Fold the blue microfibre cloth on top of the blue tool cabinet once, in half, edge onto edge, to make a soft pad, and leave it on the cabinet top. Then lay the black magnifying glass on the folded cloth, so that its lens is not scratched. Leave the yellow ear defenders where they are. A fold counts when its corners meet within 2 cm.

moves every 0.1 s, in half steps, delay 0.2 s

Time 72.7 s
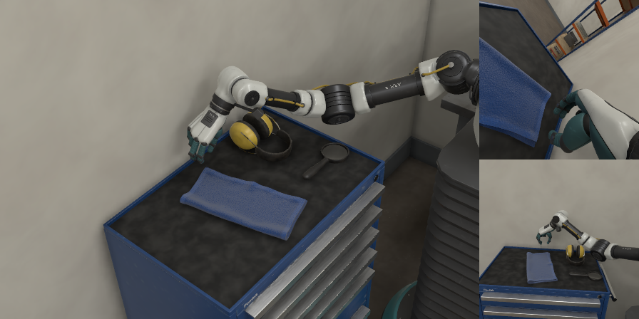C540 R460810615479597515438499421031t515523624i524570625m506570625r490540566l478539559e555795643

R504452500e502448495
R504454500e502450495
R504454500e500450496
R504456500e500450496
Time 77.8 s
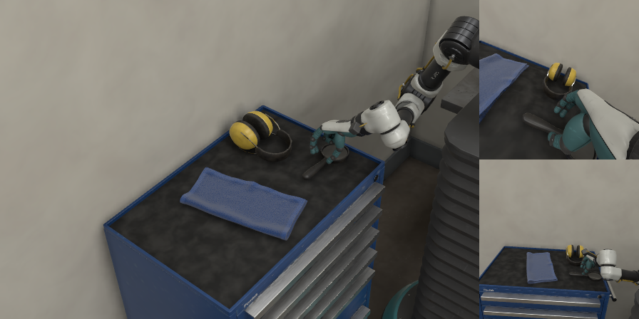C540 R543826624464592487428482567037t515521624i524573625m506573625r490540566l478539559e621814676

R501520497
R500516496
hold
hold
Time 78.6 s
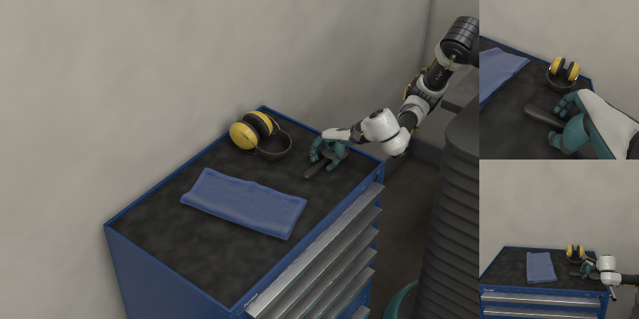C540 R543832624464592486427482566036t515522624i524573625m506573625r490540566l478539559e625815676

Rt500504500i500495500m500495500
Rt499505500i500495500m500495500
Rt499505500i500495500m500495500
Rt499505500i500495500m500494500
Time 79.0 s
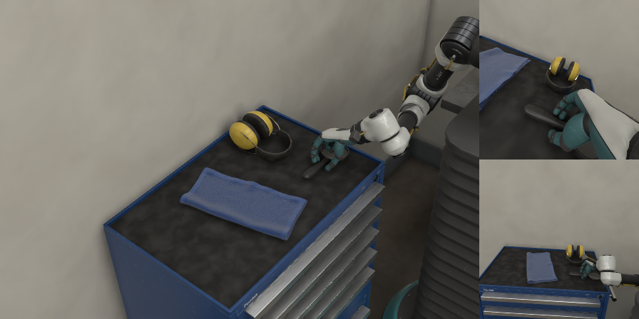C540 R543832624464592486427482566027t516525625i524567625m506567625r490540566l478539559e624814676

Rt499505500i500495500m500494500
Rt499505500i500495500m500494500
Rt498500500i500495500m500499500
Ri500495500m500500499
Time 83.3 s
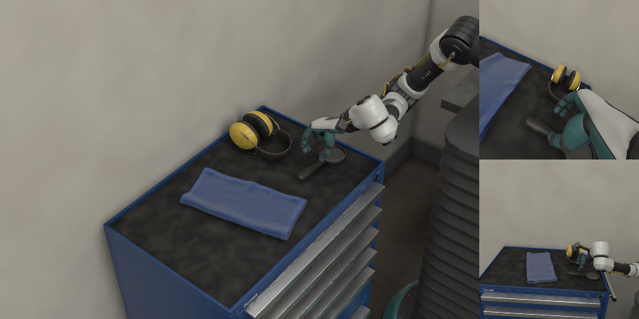C540 R538822622472595487426488567037t515521625i523573625m506573625r490540566l479539559e607811675

hold
hold
R497510495
R497524495501502502500
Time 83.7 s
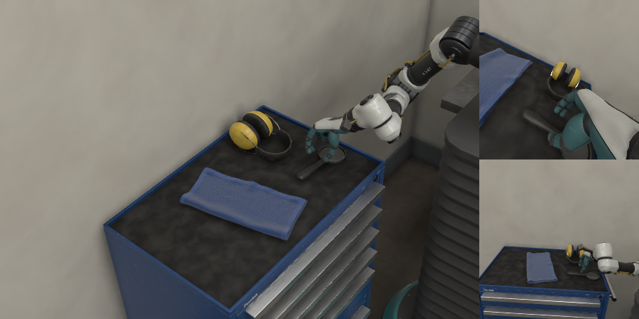C540 R540823623474596487425488565037t515521625i523573625m506573625r490540566l479539559e608809679

R499532494
R502534495
R500528496
R501526497
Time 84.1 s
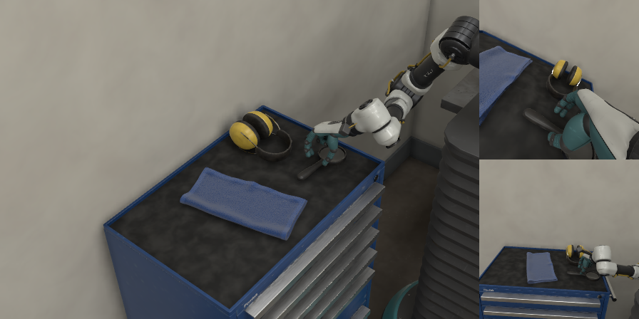C540 R540827623473595487426488566037t515521625i523573625m506573625r490540566l479539559e612812676

R501518497
R501514497
R501506497
hold
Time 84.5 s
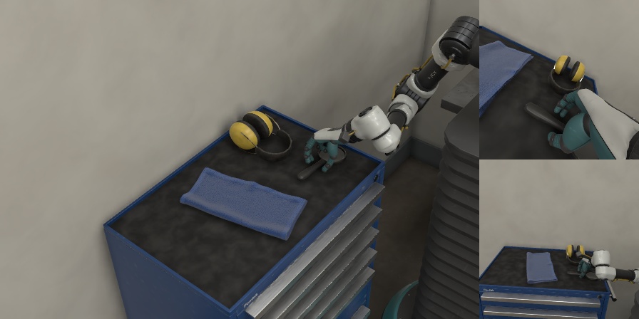C540 R540832623473595487426488566037t515521625i523573625m506573625r490540566l479539559e616814675

Rt500499500
hold
Rt500498500
Rt500504500i500496500m500495500
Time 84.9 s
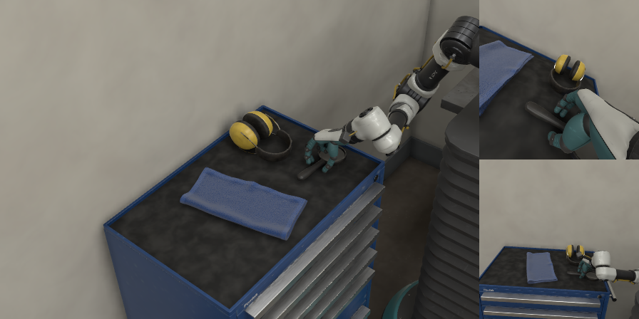C540 R540833623473595487425488566037t515522624i523573625m506573625r490540566l479539559e616813675

hold
Ri500496500m500495500
Rt500504500i500496500m500495500
Rt500504500i500496500m500495500
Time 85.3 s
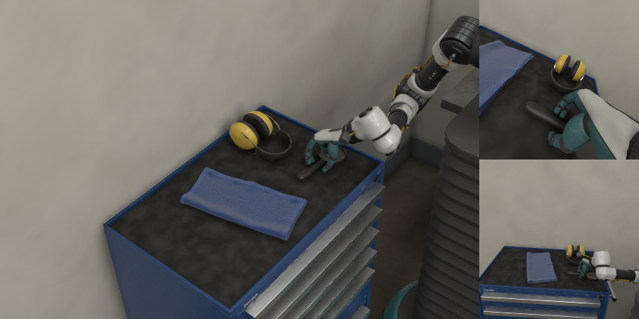C540 R540833622473595487425488566033t515522624i523570625m506570625r490540566l479539559e616813675

R499504498t500504500i500496500m500495500
Rt499505500i500496500m500495500
Rt499505500i500496500m500495500
Rt499505500i500496500m500495500
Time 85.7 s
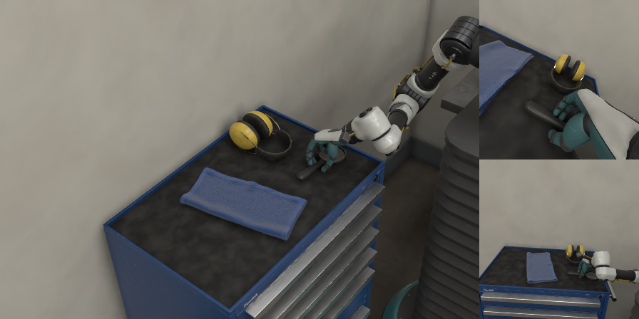C540 R540833622473595487425488566025t516525624i523566625m506564625r490540566l479539559e616813675

Rt499505500i500495500m500495500
Rt499506500i500495500m500495500
Rt499501500i500495500m500499500
Rt499503499i500499500m500498499
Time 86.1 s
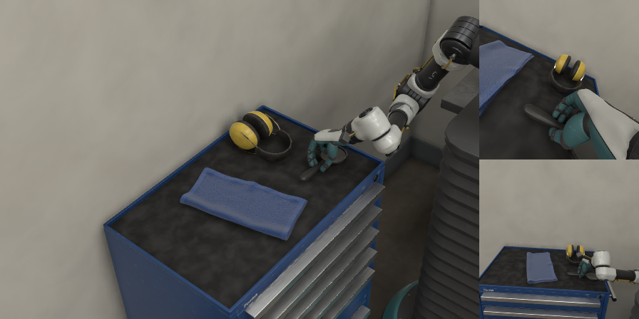C540 R540833622473595487425488566016t516529625i523561625m506559626r490540566l479539559e616813675

Rt500511496i499496498m500495497r500500499l500501499
Rt501520494i499493497m500491496r500500497l500500498
Rt501524492i498490496m499489495l501500497
Rr500500497l501500497
Rr500500497
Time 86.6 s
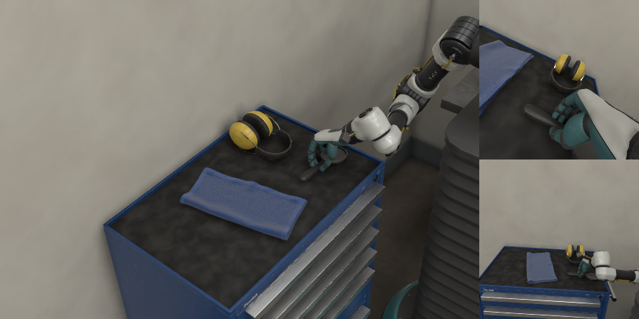C540 R540833622473595487426488566013t516530624i524559625m506557625r490540565l479539558e616814675

Rl500500498
Rr500500497l500500498
hold
R499500498r499500497l500501498
R499488498
R496474495
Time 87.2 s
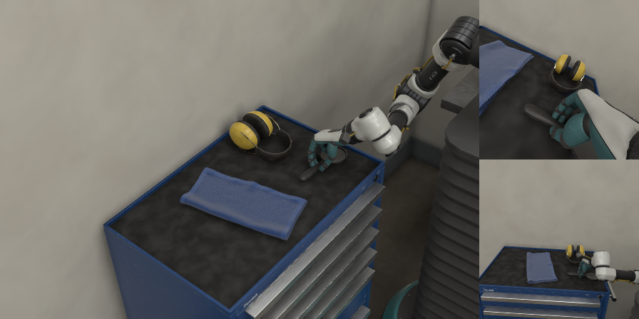C540 R540833622472595487426488566012t516531624i523558625m506557625r491540560l479539554e616814675

R488456488t501518494i499492497m500491495r500501498l500501499
R475446481500502500500t501515496i499493498m500492496l500501499
R456444470500510500500l500501499
R438450459500520500500t501517494i499492497m500491495r500502499l500501499
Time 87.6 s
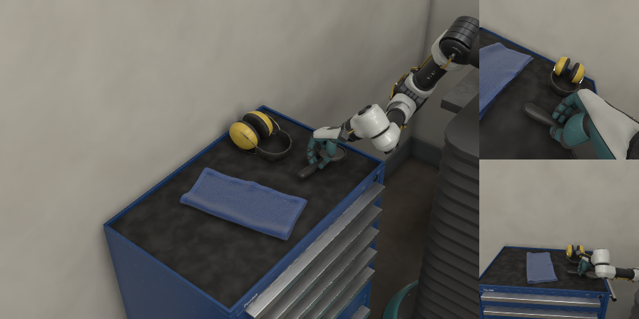C540 R538828622473595487426488566012t515531624i523558625m506557626r490541557l478541552e610813674

R423460448500530500500t502520493i499491497m500490495
R416470443502534499500t502522492i499490496m499489494
R413478440502536499500
R412484443501536502500
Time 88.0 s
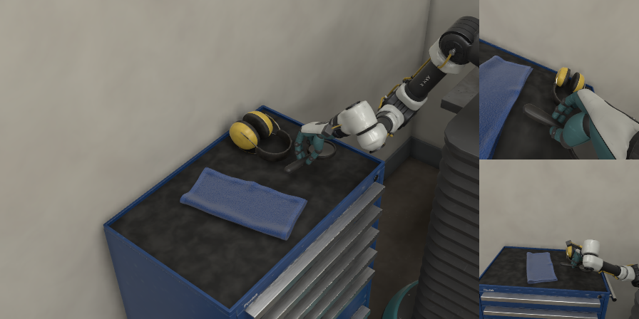C540 R528820616471595490433488574012t515531624i524558625m507557626r490542556l478542551e602816657

R410490444501536502500
R411494446501536502500
R414500448500534500500
R423504451499532503500
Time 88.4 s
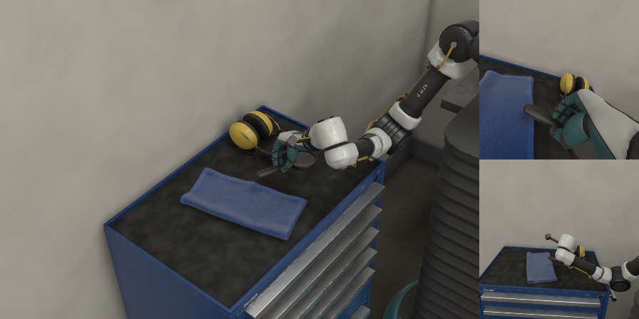C540 R511818605470595497453488587011t516531624i524558625m505557625r490542556l478542551e591814629

R430510457499528503500
R437512462499526503500
R444518467500524500500
R454522474500520500500
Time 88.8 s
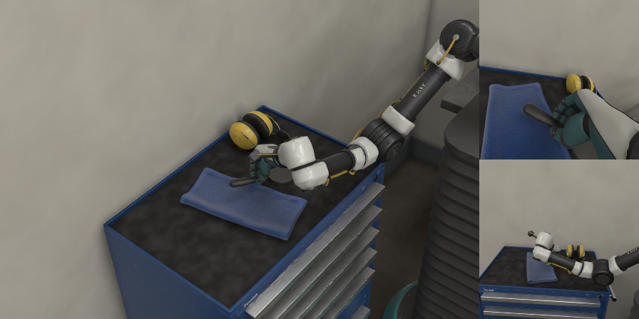C540 R495819595470595504473487595011t516531624i524558625m505557625r490542556l478542551e581802609

R465528479500514500500
R477530485498508501500
R488528490498504501500
R496524495
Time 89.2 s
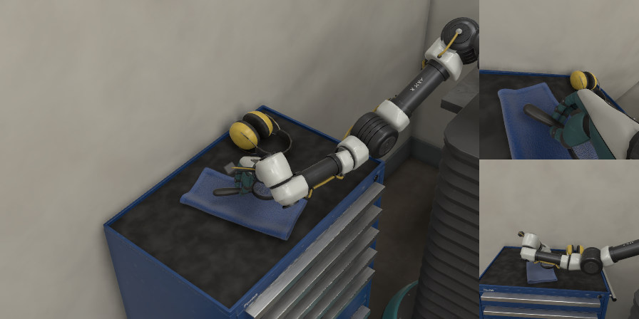C540 R484824590471595508486487598011t516531624i524558625m505557625r490542556l478542551e574786597

R500518500
R503512501
R503504501
hold
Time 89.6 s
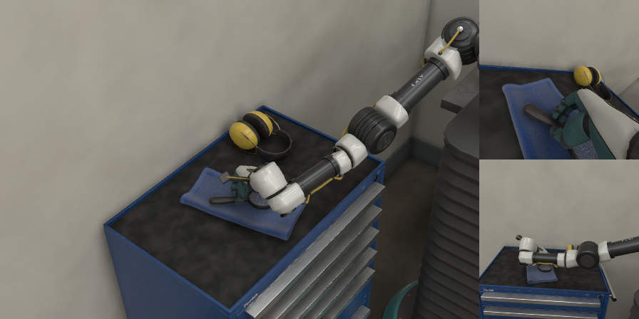C540 R482830588471595508488488599011t516531624i524558625m505557625r490542556l478542551e572780594

hold
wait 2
Rt502522492i498491497m500489495
R505494502t501515495i499496498m500495497r500500502l500499501
R505492502t500500499i500507500m501507499r500498506l501498505
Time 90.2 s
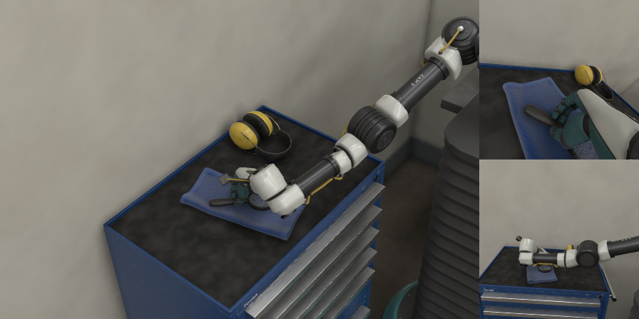C540 R482831588471595508488488599011t516531624i524558625m505557625r490542556l478542551e571779594

R504490500t499490500i500514500m501514500l500499505
R503480501t499488500i501514500m501515500r500498507l501498507
R504466500i500510501
R505444502i500503500m500504500r500500504
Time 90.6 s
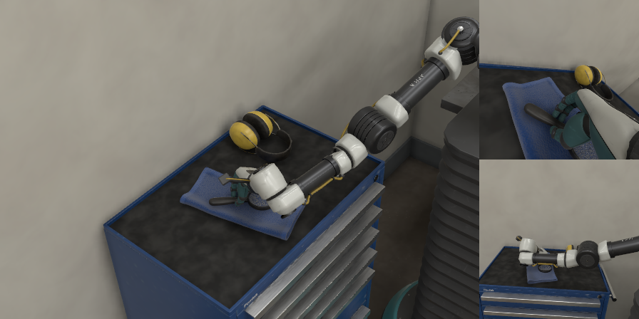C540 R482830588471595508488488599018t516530624i524564625m506563625r490541561l478540555e572780594

R505424502t500499500i499500500
R504408500
R504404500
R504414500
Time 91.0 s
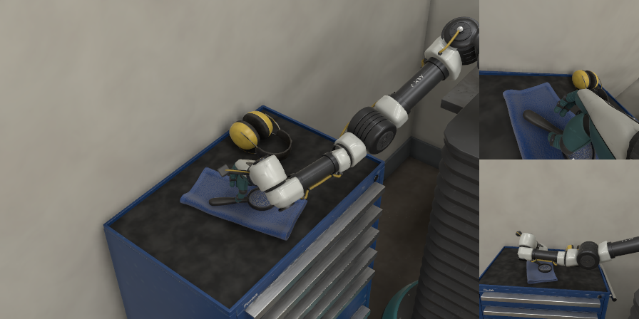C540 R482821588471595508488488599038t515520624i524573625m507574625r490540566l479539559e572781595

R503426501
R504446500
R503458501
R505478502
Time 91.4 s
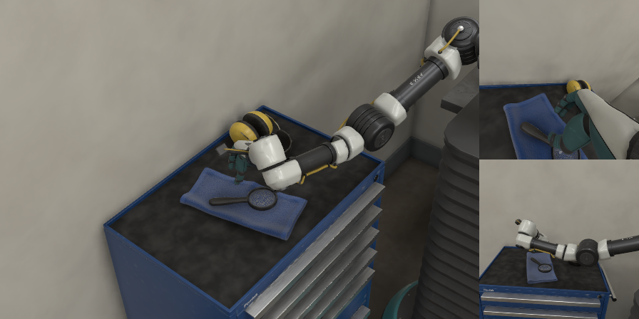C540 R482806588471595508488488599038t515521624i524573625m506574625r490540566l479539559e570778595

hold
hold
R503496501
hold
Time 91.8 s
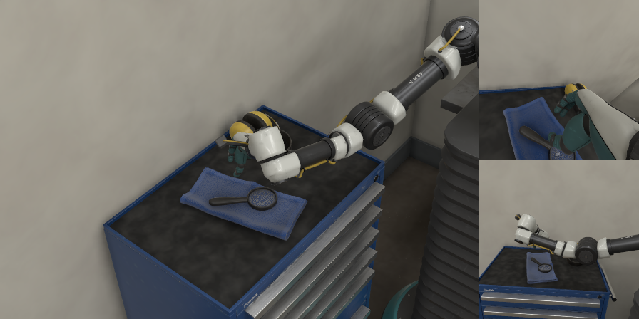C540 R482801588471595508488488599038t515521624i524573625m506574625r490540566l479539559e569776594

hold
hold
hold
R504496500
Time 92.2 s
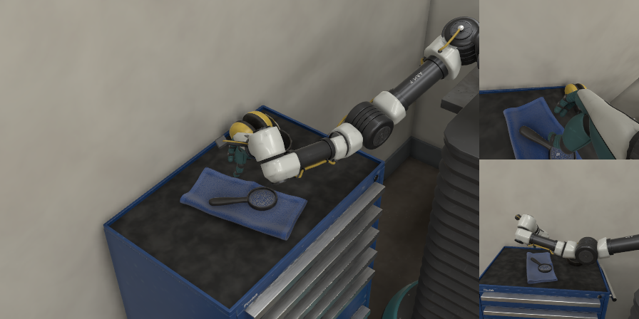C540 R482801588471595508488488599038t515521624i524573625m506574625r490540566l479539559e569776594

hold
hold
hold
hold
